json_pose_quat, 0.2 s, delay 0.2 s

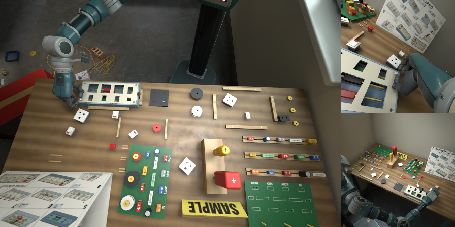R 679 -366 39, 12 10 -99, 97 22 14, 8, tips 17 31 106, 18 64 108, 7 43 74, -10 41 66, -22 39 59. Base. Camera 776 104 667, -30 -12 -95, -39 92 1
{"arm": {"position": [0.679, -0.366, 0.039], "rotation": [0.015, 0.620, 0.781, 0.078], "gripper": 0.008, "thumb": [0.017, 0.031, 0.106], "index": [0.018, 0.064, 0.108], "middle": [0.007, 0.043, 0.074], "ring": [-0.010, 0.041, 0.066], "little": [-0.022, 0.039, 0.059]}, "base": [0.000, 0.000, 0.000]}

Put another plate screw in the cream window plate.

{"arm": {"position": [0.678, -0.363, 0.047], "rotation": [0.020, 0.559, 0.827, 0.053], "thumb": [0.017, 0.030, 0.107], "middle": [0.007, 0.043, 0.073], "ring": [-0.010, 0.040, 0.066], "little": [-0.021, 0.039, 0.060]}}
